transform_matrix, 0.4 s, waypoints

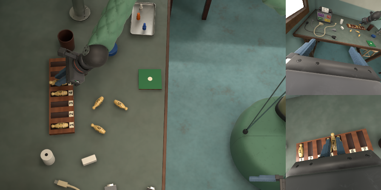R 740 -823 72, 50 -48 -72, -70 -71 0, 18. L 699 -48 207, 52 -78 -35, -83 -55 0, 110. Camera 1127 -170 1351, -37 -26 -89, -63 77 4
right matrix: 0.513 -0.700 0.496 0.740 -0.508 -0.714 -0.483 -0.823 0.692 -0.004 -0.722 0.072; gripper: 0.018
left matrix: 0.194 -0.835 0.515 0.699 -0.290 -0.551 -0.783 -0.048 0.937 0.003 -0.349 0.207; gripper: 0.110

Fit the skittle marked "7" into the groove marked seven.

right matrix: 0.513 -0.703 0.492 0.679 -0.507 -0.711 -0.487 -0.887 0.693 0.000 -0.721 0.062; gripper: 0.013
left matrix: 0.194 -0.835 0.515 0.699 -0.289 -0.551 -0.783 -0.049 0.937 0.003 -0.348 0.207
